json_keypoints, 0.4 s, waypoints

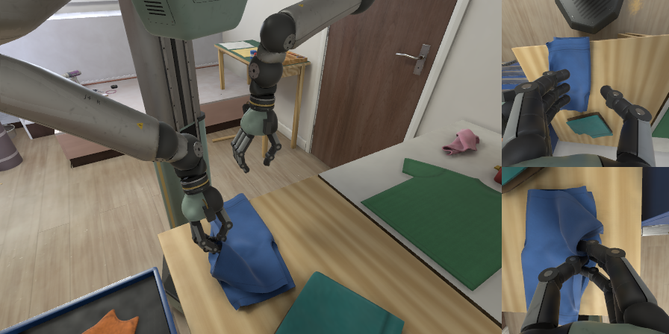R 333 -321 70, 37 -11 -92, -46 -89 -8, 0, tips 0 -5 143, 23 -8 141, 0 11 149, -23 -8 141. L 311 -119 182, -2 -14 -99, 61 79 -12, 47, tips 0 33 145, 23 -32 147, 0 -32 147, -23 -32 147. Base. Camera 624 -618 594, -44 67 -59, 84 55 0
{"right": {"points": [288.6, -307.8, 180.8, 337.7, -312.5, 70.9, 328.5, -330.2, 69.4], "thumb": [0.0, -5.0, 143.5], "index": [23.0, -7.6, 141.4], "middle": [0.0, 10.6, 148.7], "ring": [-23.0, -7.7, 141.4]}, "left": {"points": [312.9, -101.8, 300.4, 331.6, -92.1, 177.5, 290.6, -145.1, 185.7], "thumb": [0.0, 33.3, 145.0], "index": [23.0, -31.8, 146.7], "middle": [0.0, -31.9, 147.1], "ring": [-23.0, -31.8, 146.8]}, "base": [0.0, 0.0, 0.000]}

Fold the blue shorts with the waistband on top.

{"right": {"points": [283.1, -304.1, 180.7, 337.9, -312.3, 73.9, 329.3, -330.4, 72.7], "thumb": [0.0, 12.5, 133.0], "index": [23.0, -8.2, 141.5], "middle": [0.0, -8.3, 140.8], "ring": [-23.0, -7.3, 141.6]}, "left": {"points": [313.7, -101.6, 300.4, 331.5, -91.6, 177.4, 291.1, -145.3, 185.8], "thumb": [0.0, 33.4, 144.9], "index": [23.0, -31.9, 146.7], "middle": [0.0, -32.0, 147.0], "ring": [-23.0, -31.9, 146.7]}, "base": [0.1, 0.6, 0.000]}
